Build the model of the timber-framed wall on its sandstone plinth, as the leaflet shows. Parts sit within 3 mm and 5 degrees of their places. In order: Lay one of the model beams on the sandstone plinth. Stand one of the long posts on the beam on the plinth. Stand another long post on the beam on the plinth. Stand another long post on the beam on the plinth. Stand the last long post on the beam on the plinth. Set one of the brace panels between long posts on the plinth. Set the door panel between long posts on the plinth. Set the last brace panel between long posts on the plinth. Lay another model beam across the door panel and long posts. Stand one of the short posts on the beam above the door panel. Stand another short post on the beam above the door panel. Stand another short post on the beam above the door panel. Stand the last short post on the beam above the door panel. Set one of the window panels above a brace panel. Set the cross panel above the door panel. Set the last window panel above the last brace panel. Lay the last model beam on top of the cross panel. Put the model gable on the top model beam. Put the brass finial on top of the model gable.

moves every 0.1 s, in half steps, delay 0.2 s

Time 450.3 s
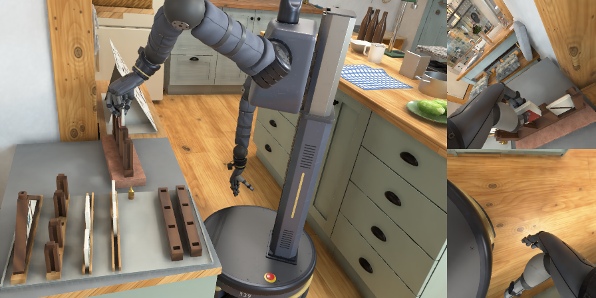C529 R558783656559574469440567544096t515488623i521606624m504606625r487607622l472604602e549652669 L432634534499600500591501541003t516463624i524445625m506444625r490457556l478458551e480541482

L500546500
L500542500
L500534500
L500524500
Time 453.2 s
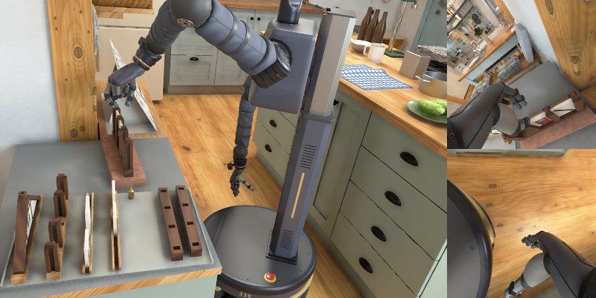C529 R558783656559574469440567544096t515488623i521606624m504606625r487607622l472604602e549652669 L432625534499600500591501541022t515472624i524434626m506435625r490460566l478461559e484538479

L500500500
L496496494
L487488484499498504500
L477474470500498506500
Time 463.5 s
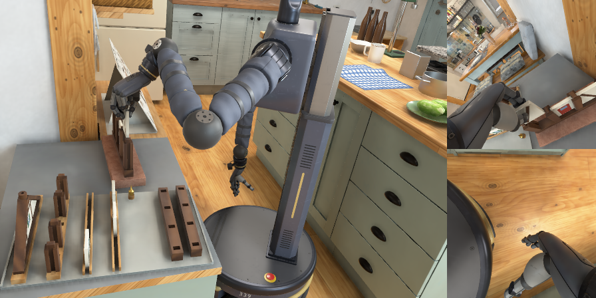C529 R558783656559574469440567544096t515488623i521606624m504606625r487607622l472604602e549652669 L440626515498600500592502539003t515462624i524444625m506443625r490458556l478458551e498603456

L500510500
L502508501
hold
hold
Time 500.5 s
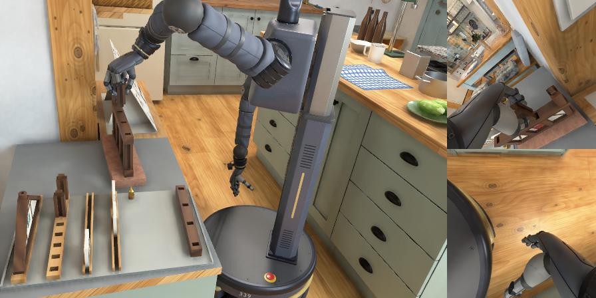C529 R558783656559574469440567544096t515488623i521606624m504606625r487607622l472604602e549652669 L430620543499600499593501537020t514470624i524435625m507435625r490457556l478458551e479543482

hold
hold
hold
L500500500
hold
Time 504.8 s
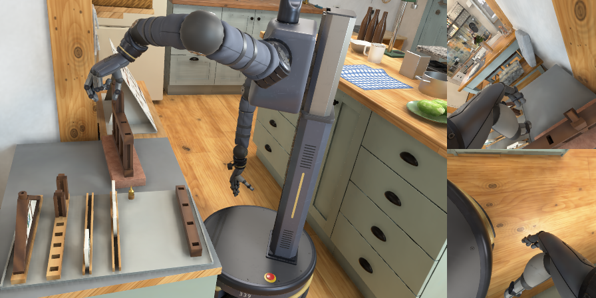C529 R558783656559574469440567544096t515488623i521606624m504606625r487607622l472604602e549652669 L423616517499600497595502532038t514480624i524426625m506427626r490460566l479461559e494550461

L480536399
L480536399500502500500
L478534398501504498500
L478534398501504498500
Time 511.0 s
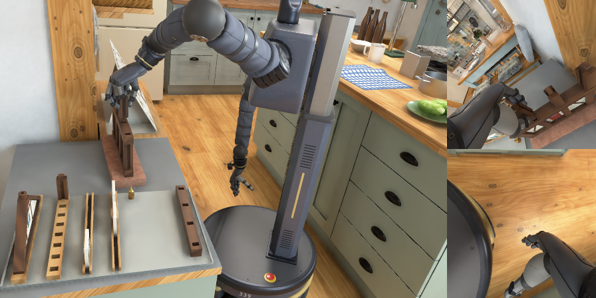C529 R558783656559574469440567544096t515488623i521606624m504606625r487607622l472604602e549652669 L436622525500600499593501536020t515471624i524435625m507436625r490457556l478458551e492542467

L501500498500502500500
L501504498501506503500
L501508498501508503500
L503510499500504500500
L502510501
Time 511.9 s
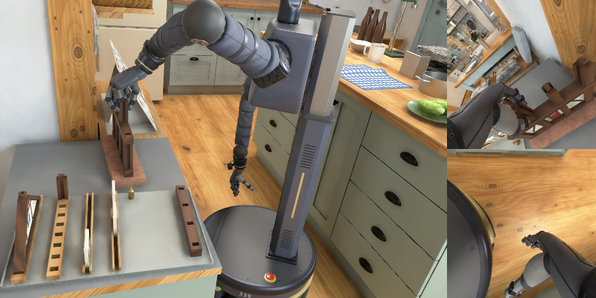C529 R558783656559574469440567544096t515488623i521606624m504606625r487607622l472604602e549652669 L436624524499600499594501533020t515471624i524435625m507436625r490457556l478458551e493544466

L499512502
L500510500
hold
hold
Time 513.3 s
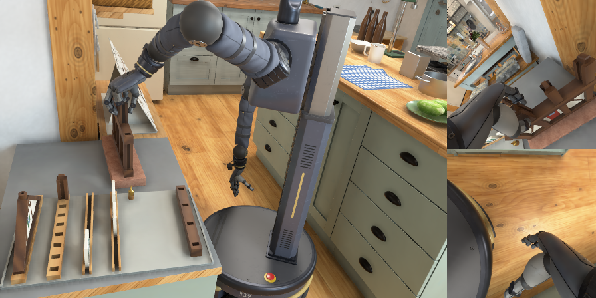C529 R558783656559574469440567544096t515488623i521606624m504606625r487607622l472604602e549652669 L436627524499600499594501533031t515476624i524430625m506431625r490457556l478458551e491545466

L500482500r500500502l501500505
L500462500r500500502
L501440498r500500502l501500504
L498428495r500500502l500500502
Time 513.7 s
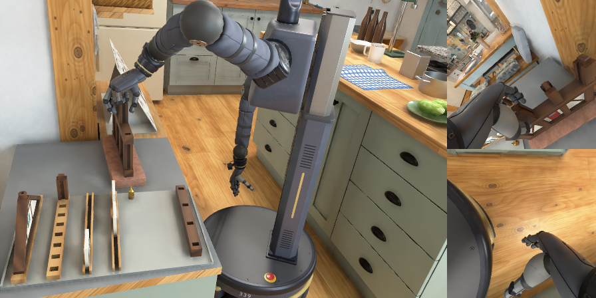C529 R558783656559574469440567544096t515488623i521606624m504606625r487607622l472604602e549652669 L436625524499600499594501533037t515479624i524427625m506427625r490459561l478461556e492544466

L490440481r500500502
L481466465500502500500r500500502
L469502446r500500502
L461532432501502498500e515552461
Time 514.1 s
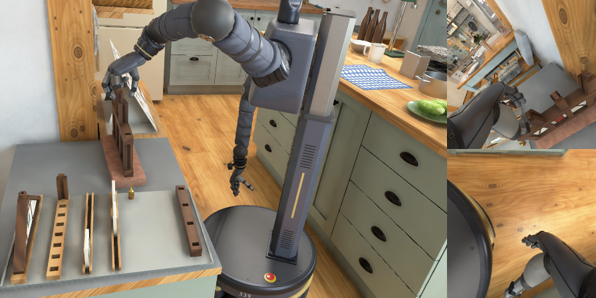C529 R558783656559574469440567544096t515488623i521606624m504606625r487607622l472604602e549652669 L435612523499600499594501533037t515480624i524427625m506427625r490459564l479461559e498541464

L456548424r500501501
L455554421500502500500
L455554421499504502500
L457554422
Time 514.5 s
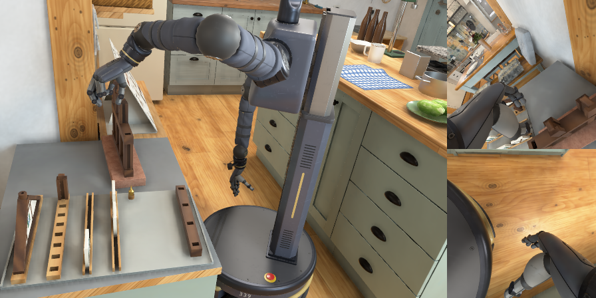C529 R558783656559574469440567544096t515488623i521606624m504606625r487607622l472604602e549652669 L427617509500600500595500532037t515480624i524427625m506427625r490459566l479461559e501550456

L457554420500502500500
L455554421500502500500
L455554421500504500500
L456556424
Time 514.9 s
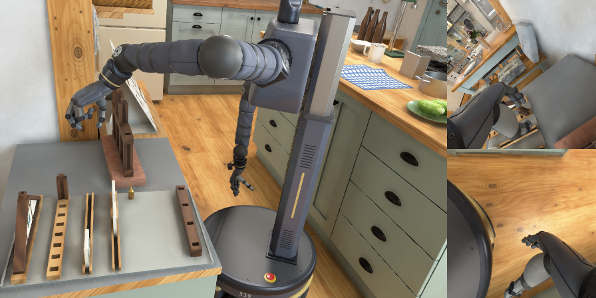C529 R558783656559574469440567544096t515488623i521606624m504606625r487607622l472604602e549652669 L418628492500600500596500529037t515480624i524427625m506427625r490460566l479461559e504559452

L461556432
L469554446501502503500
L480546467
L492538486
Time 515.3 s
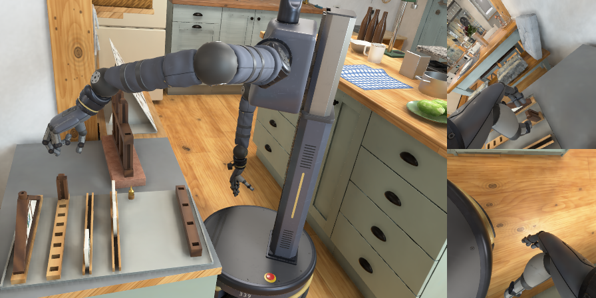C529 R558783656559574469440567544096t515488623i521606624m504606625r487607622l472604602e549652669 L408640476501600500596499527037t515480624i524427625m506427625r490460566l479461559e501562453

L498526499
L500518500
hold
L500502500
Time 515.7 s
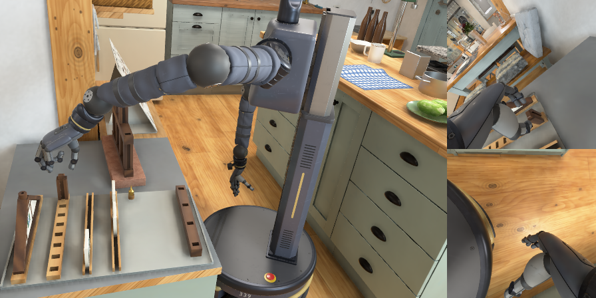C529 R558783656559574469440567544096t515488623i521606624m504606625r487607622l472604602e549652669 L406649472500600501596500527037t515480624i524427625m506427625r490460566l479461559e497564454

hold
hold
hold
L500512500
L501526498498500499500
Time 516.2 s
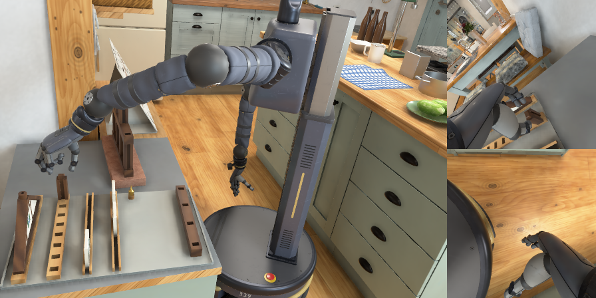C529 R558783656559574469440567544096t515488623i521606624m504606625r487607622l472604602e549652669 L406650472500600500596500527037t515480624i524427625m506427625r490460566l479461559e497564454

L501538498
L500544500
L502542501e477500517
L500536500t500497500i500504500m500504500
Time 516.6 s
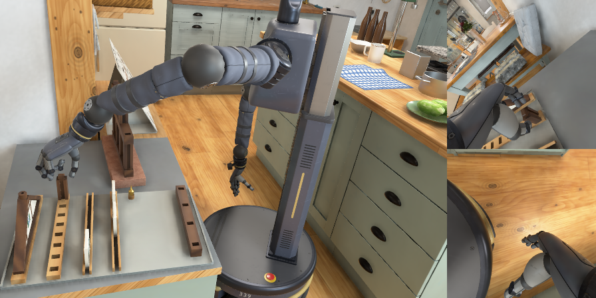C529 R558783656559574469440567544096t515488623i521606624m504606625r487607622l472604602e549652669 L406656472500600500596500527037t515480624i524427625m506427625r490460566l479461559e495565456

L499526502t500489500i500512500m500512500
L502518501t500489500e488502508
L500508500t500495499i499503499m500502499
Lt501487496i499505498m499504497r500500498l500500498
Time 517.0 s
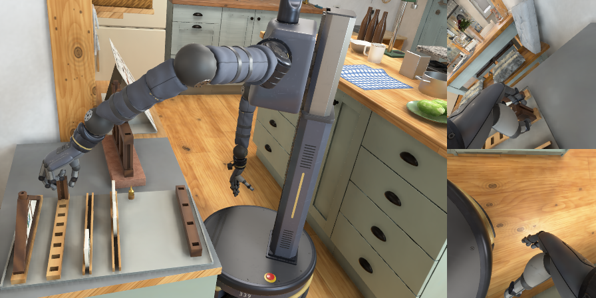C529 R558783656559574469440567544096t515488623i521606624m504606625r487607622l472604602e549652669 L406663472500600500596500527024t515474624i524435626m506434626r490460566l479461559e490566459

Lt502478492i498509496m499509495r500500497
Lt502477492i498511496m499510496r500500497l501500497
Li498513496m500511496r500500497
Lr500500497l501499498
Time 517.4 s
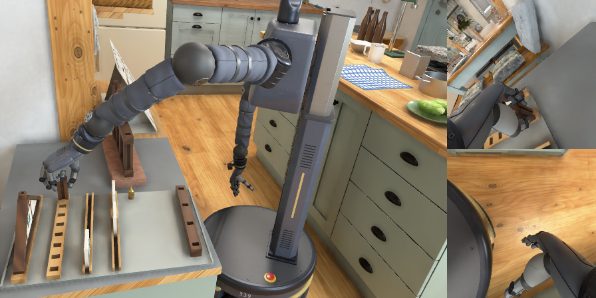C529 R558783656559574469440567544096t515488623i521606624m504606625r487607622l472604602e549652669 L406664472500600500596500527021t515471623i523435625m506435624r490460564l478461558e489565459

L501498498r500500497l500500498
L500484500r500500497l500500498
L502464501
L508440507r500499498l500499498
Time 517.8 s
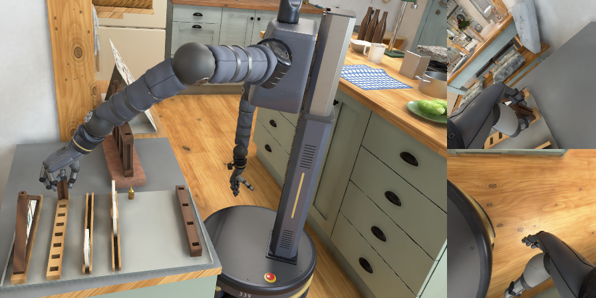C529 R558783656559574469440567544096t515488623i521606624m504606625r487607622l472604602e549652669 L406664472500600500596500527020t515471624i523435625m506435625r490460560l479460555e489565459

L516424514
L527416525500498500500
L538418536r499499498l500499498
L550424544501496498500
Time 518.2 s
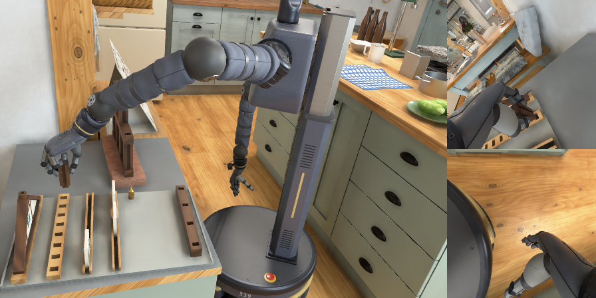C529 R558783656559574469440567544096t515488623i521606624m504606625r487607622l472604602e549652669 L408650474499600500596501527020t515471624i523435625m506435625r490459558l479459553e495561456

L556430551499494497500
L559434554498494499500r500498499
L559436554498496499500e535488487
L560436552501496498500
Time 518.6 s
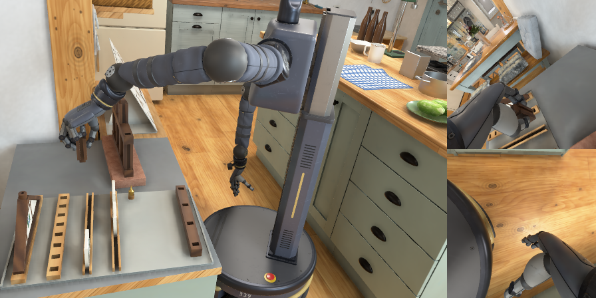C529 R558783656559574469440567544096t515488623i521606624m504606625r487607622l472604602e549652669 L420633485499600499595501531020t515471624i523435625m506435625r490458556l478458551e508559450

L560436552501494498500
L561440555498494499500
L562448557498494499500
L557472553
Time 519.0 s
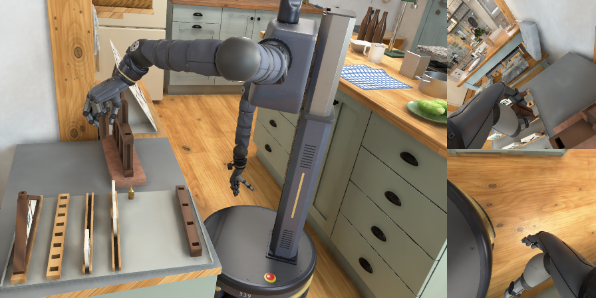C529 R558783656559574469440567544096t515488623i521606624m504606625r487607622l472604602e549652669 L431621495500600499594501534020t515471624i523435625m506435625r490457556l478458551e512557448

L550500544501496498500
L532520529
L514528514
L505526504
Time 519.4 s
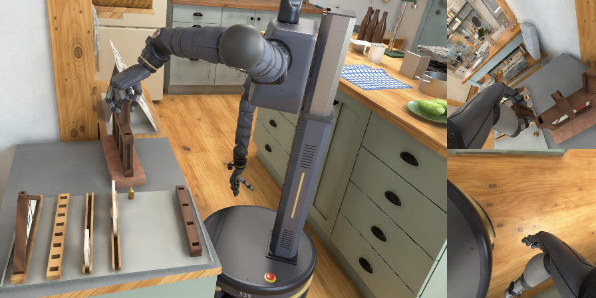C529 R558783656559574469440567544096t515488623i521606624m504606625r487607622l472604602e549652669 L443617505500600499593501536020t515471624i523435625m506435625r490457556l478458551e513551450

L502518501
L500508500
hold
hold
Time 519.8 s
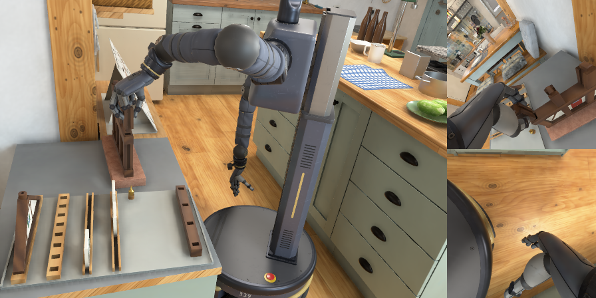C529 R558783656559574469440567544096t515488623i521606624m504606625r487607622l472604602e549652669 L444621506500600499593500536020t515471624i523435625m506435625r490457556l478458551e511551451

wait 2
L499500502t501478493
L499504502499502502500
L497506501499504502500
L497510501
L500510500
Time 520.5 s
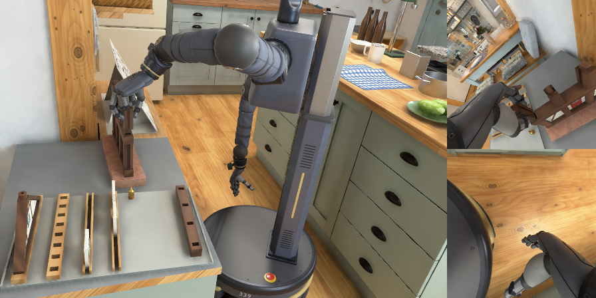C529 R558783656559574469440567544096t515488623i521606624m504606625r487607622l472604602e549652669 L443622506500600499593501536020t515471624i523435625m506435625r490457556l478458551e511551451

L500510500
L500510500
L499510502
L499512502
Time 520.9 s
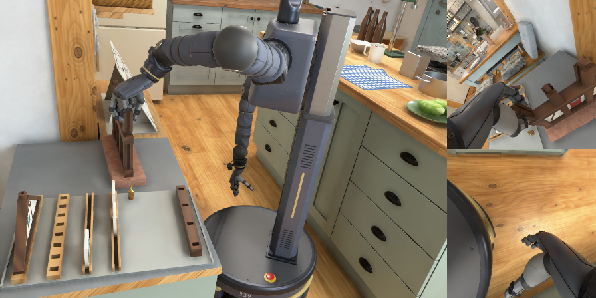C529 R558783656559574469440567544096t515488623i521606624m504606625r487607622l472604602e549652669 L443624506499600498594501535020t514471624i523436625m506435625r490457556l478458551e510552451

L498510499t502477492i499511497
L500508500
L500504500
hold
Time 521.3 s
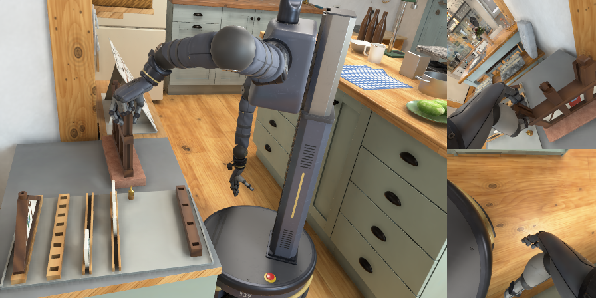C529 R558783656559574469440567544096t515488623i521606624m504606625r487607622l472604602e549652669 L443626506499600498594501535020t514471624i523436625m506435625r490457556l478458551e509553451

hold
L500502500t501488497i499506498m500506498
Lt501500500i500500501m500501500
Lt500501500i500498500m500499500
Lt500502500i500497500m500497500
L500500500t500503500i500496500m500496500
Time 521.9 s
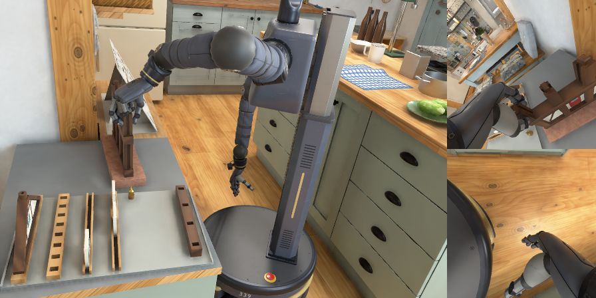C529 R558783656559574469440567544096t515488623i521606624m504606625r487607622l472604602e549652669 L443626506499600499594501535023t514472624i524434626m507434625r490457556l478458551e509553451

Lt500507500i500494500m500493500r500501502l500501501
Lm500495500r500503503l501503503
Lr500502506l501502505
Lt501501500r500501504
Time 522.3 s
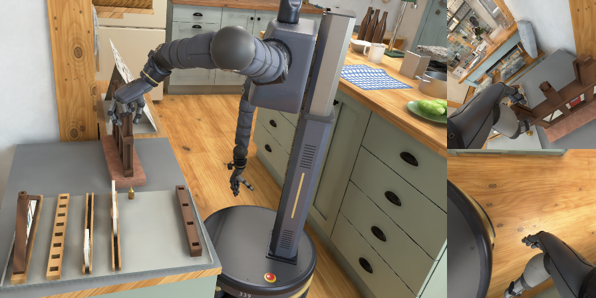C529 R558783656559574469440567544096t515488623i521606624m504606625r487607622l472604602e549652669 L443627506499600499594501535034t514477624i524429626m507428625r490458557l478459551e509553451

L500488500i500499500l500500502
L500470500r500500502l500500502
L501448498
L501428496r500500502
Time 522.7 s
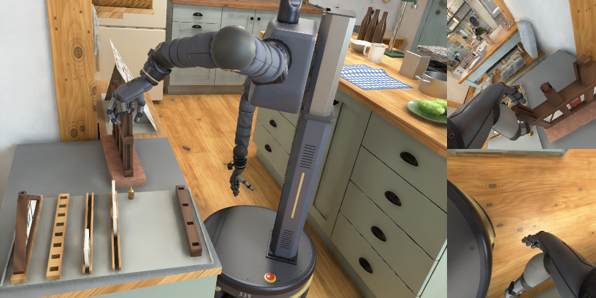C529 R558783656559574469440567544096t515488623i521606624m504606625r487607622l472604602e549652669 L443625506499600499594501535038t515480624i524427626m507427625r490460561l478461556e510552451

L500432483r500500502l501500502
L499452463i500501500r500500503l501500502
L497484445500502500500t500496500i500505500m500504500e538554472
L497512439l500500501e543538477
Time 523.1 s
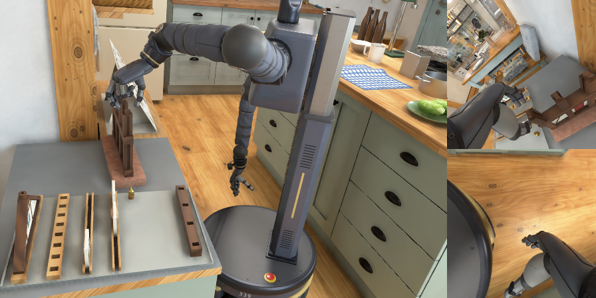C529 R558783656559574469440567544096t515488623i521606624m504606625r487607622l472604602e549652669 L443611504499600498594501535038t515480624i524427626m507427625r490460564l479461558e515551450

L496526437498502499500i500506500m500504501e547496490
L496534426498502499500t500497501i500504500m500504501e556464498
L497542411500502500500t500497500m500504500e556456504
L498548401500502500500t500496500
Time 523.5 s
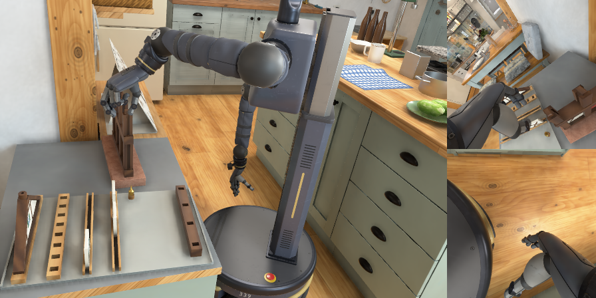C529 R558783656559574469440567544096t515488623i521606624m504606625r487607622l472604602e549652669 L442614491499600498594501533029t515476624i524433626m507431626r490460566l479461560e524557445

L497550399500502500500t500495499i500503499m500504499
L496548402500502500500t500499500i500501500m500501500
L495546404500502500500m500499500
L496548402500502500500i500499500
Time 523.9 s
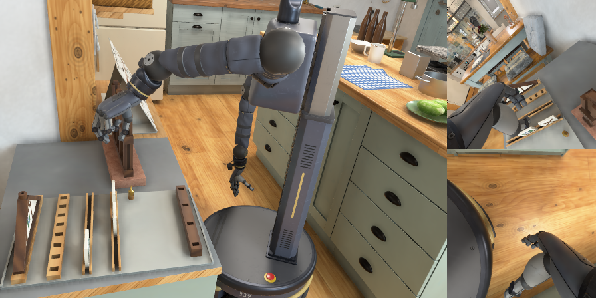C529 R558783656559574469440567544096t515488623i521606624m504606625r487607622l472604602e549652668 L441624470499600499595501531020t515471624i524436625m507436625r490460566l479461560e534550446

L496548402500502500500m500499500
L496548402500502500500
L495548404500504500500
L495548404
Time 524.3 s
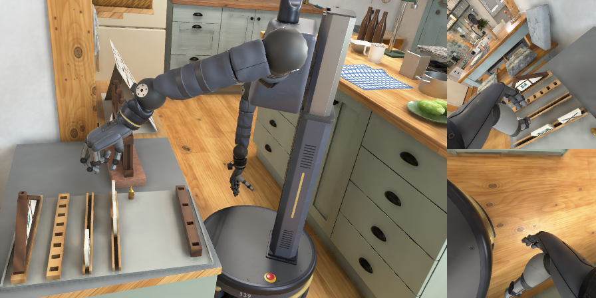C529 R558783656559574469440567544096t515488623i521606624m504606625r487607622l472604602e549652668 L440634449500600500595500530022t515472624i524435625m507434625r490460566l479461560e535549446

L496548402
L497550411498502499500
L498550427
L498546452500502500500
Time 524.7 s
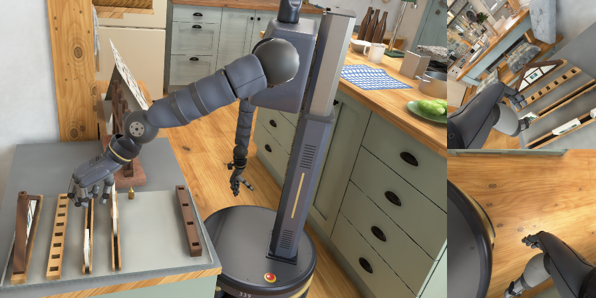C529 R558783656559574469440567544096t515488623i521606624m504606625r487607622l472604602e549652668 L439645429500600500596500528022t515472624i524435625m507434625r490460566l479461560e532555444

L498540478
L498530493
L501520498
L502510501
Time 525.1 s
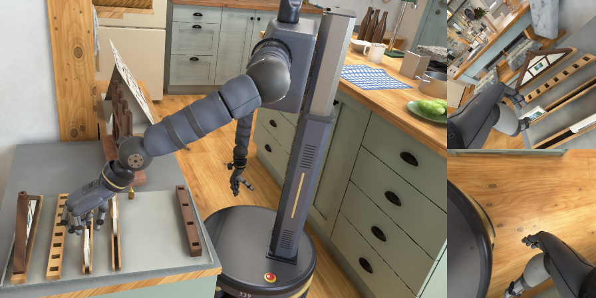C529 R558783656559574469440567544096t515488623i521606624m504606625r487607622l472604602e549652668 L439655420500600500596500527022t515472624i524435625m507434625r490460566l479461560e528565442

hold
hold
hold
hold
L496514500
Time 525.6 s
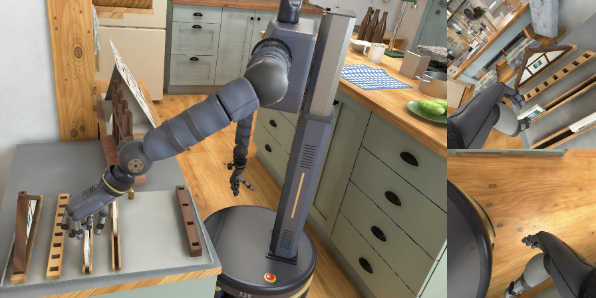C529 R558783656559574469440567544096t515488623i521606624m504606625r487607622l472604602e549652668 L439656420500600500596500527022t515472624i524435625m507434625r490460566l479461560e528566442

L494528500
L496540500
L498542499t500496500i500503500m500504500
L500536500t500495500i500504500m500505500
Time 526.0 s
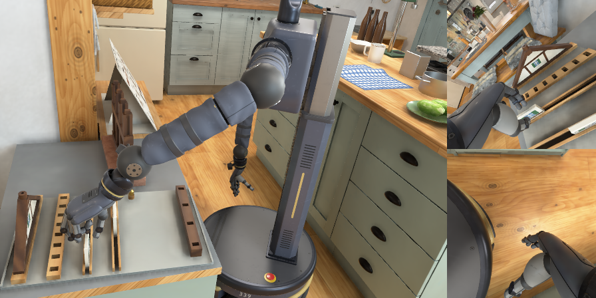C529 R558783656559574469440567544096t515488623i521606624m504606625r487607622l472604602e549652668 L438660420500600500596500527022t515472624i524435625m507434625r490460566l479461560e526568442

L500524500i500504500m500505500
L500512500t500496500i500504500m500505500
Lt500496500i500504500m500505500
Lt500496500i500504500m500505500
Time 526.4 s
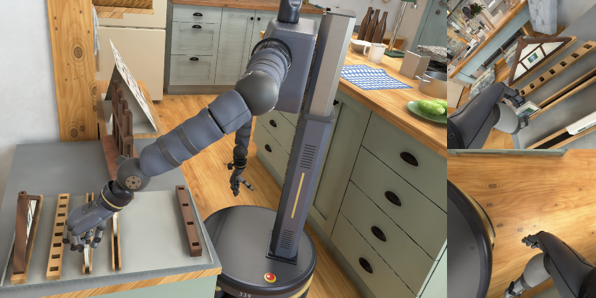C529 R558783656559574469440567544096t515488623i521606624m504606625r487607622l472604602e549652668 L438667420500600500596500527013t515467624i524439625m507440625r490460566l479461560e524572442

Lt500496500i500504500m500505500
Lt500501500i500505500m500501500
Li500505500
Lt500495499i499501500m499503499
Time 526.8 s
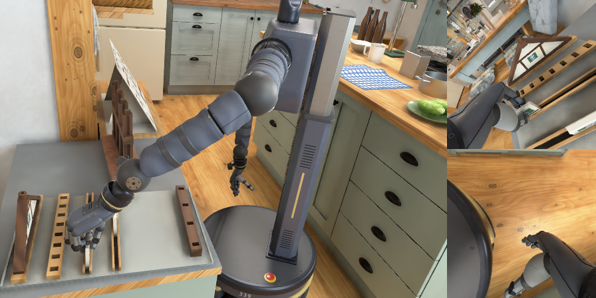C529 R558783656559574469440567544096t515488623i521606624m504606625r487607622l472604602e549652668 L438667420500600500596500527006t515465625i524444625m507444626r490460566l479461560e524572442

Lt500489497i499501499m499505498r500500498l500500498
L502496501t501485496i499503498m499507497r500500497l501500497
L502480501i499505498r500500497
L500460504t501488496i499505498r500500497l501499497
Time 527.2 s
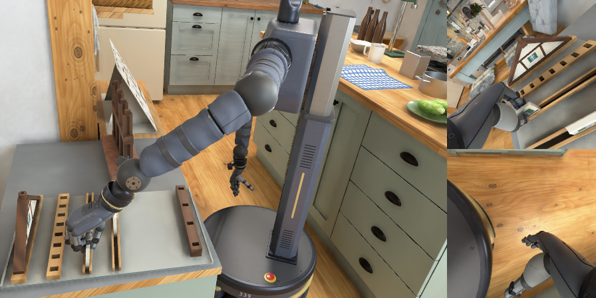C529 R558783656559574469440567544096t515488623i521606624m504606625r487607622l472604602e549652668 L438667420500600500596500527004t515464624i524444626m506445626r490460565l479461558e524572442

L498434516500498500500r500500497
L495416530r500500497l500500498
L494418555r500500497l500500498
L493428576
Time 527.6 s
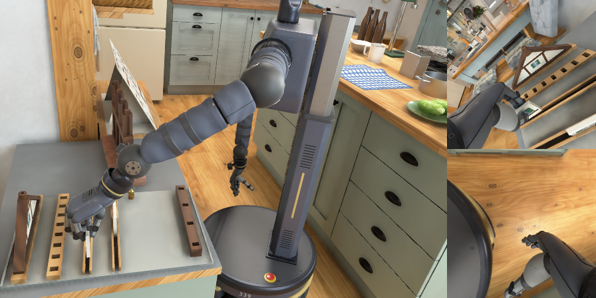C529 R558783656559574469440567544096t515488623i521606624m504606625r487607622l472604602e549652668 L438657422500600500596500528003t515463624i524444625m506445626r490460561l479460555e526567442

L490438590500498500500r500499497l500499498
L487444598
L488450600502498501500
L491450599502498501500r499499499l500499499
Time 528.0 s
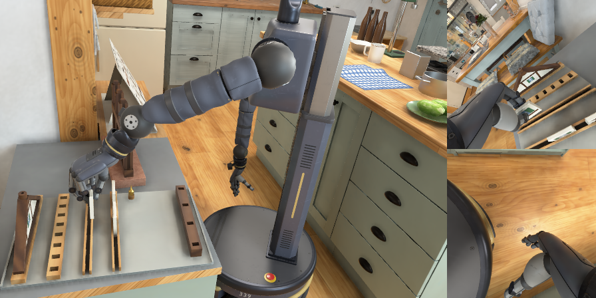C529 R558783656559574469440567544096t515488623i521606624m504606625r487607622l472604602e549652668 L436642438500600499596500529003t515463624i524444625m506445626r490459558l479460553e530557444

L491450599
L489450598501498498500
L488452600501498498500i499506498r500498499
L488452600
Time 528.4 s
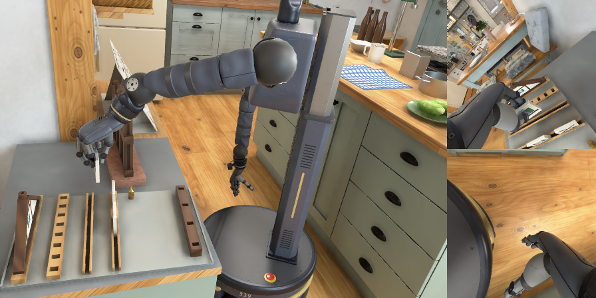C529 R558783656559574469440567544096t515488623i521606624m504606625r487607622l472604602e549652668 L434631460500600499595501530003t515463624i524444625m506445626r490458557l478459551e531555444

L488452600500498500500
L489452598
L492454591500496500500e413664515
L492456585e399658541
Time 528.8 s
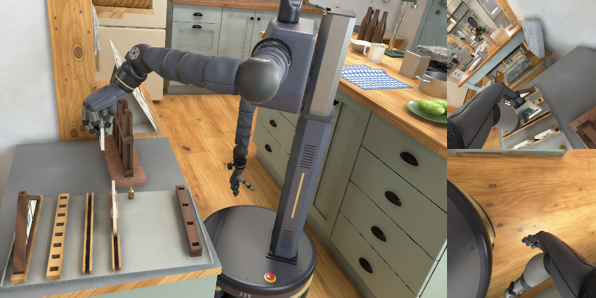C529 R558783656559574469440567544096t515488623i521606624m504606625r487607622l472604602e549652668 L431620481500600499595501531003t515463624i524444625m506445626r490457556l478459551e523565443

L490454590501498498500e383618567
L489452598e385570574
L489450603e390516576
L490450601498498499500e404480569
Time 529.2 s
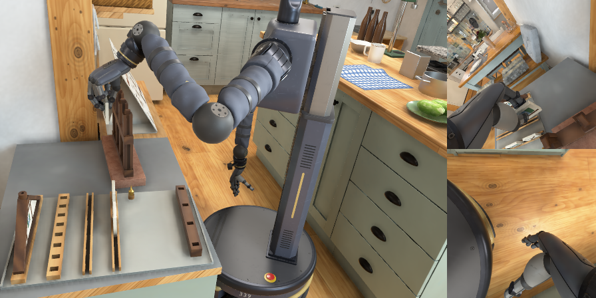C529 R558783656559574469440566544096t515488623i521606624m504606625r487607622l472604602e549652669 L429611500500600500594500533003t515463624i524444625m506445626r490457556l478459551e503595451

L490456601e415462567
L489462605500498500500e425444564
L488474607e436434562
L487484608502498501500e444438565
